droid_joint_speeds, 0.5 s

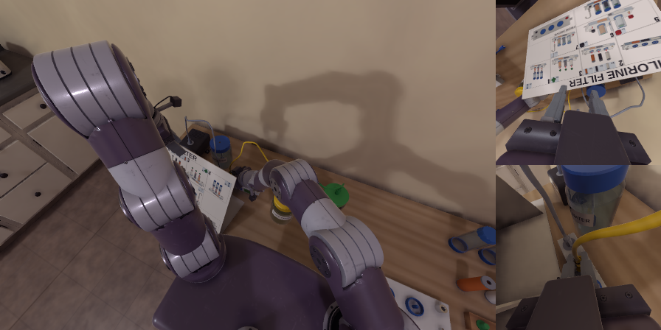R joints -48 63 22 68 -40 -26 22, 419 311 60, 26 71 -66, 94 -34 0, 13. L joints 55 15 -3 119 23 53 72, 306 425 322, 24 -19 -95, 62 79 0, 44. Torso joints 801. Base. Camera 7 32 827, 53 25 -81, 42 -91 0

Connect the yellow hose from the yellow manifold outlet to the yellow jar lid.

[0.01, -0.03, 0.02, 0.02, 0.02, -0.03, -0.03, 1.00, 0.00, -0.01, 0.00, 0.01, 0.00, 0.00, 0.00, 0.53, 0.001, 0.000, 0.000, 0.000]
